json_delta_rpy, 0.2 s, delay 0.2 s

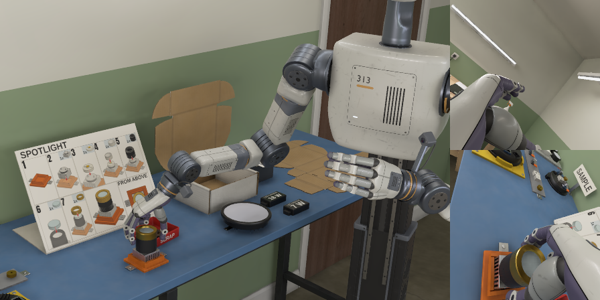R 331 -547 77, -1 0 -100, 70 -72 -1, 69, tips 15 5 124, 24 88 126, 6 89 126, -10 41 66, -21 39 60. L 597 42 523, 22 -97 10, -89 -24 -39, 96, tips 15 12 123, 21 -106 124, 4 -106 125, -13 -107 122, -28 -104 102. Base. Camera 1896 445 1043, -84 -41 -35, -45 89 4

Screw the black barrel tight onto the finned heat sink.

{"right": {"position": {"x": 0.2, "y": 0.7, "z": 0.0}, "rotation": {"roll": 0.0, "pitch": -0.1, "yaw": 17.2}, "grip": 0.71}}
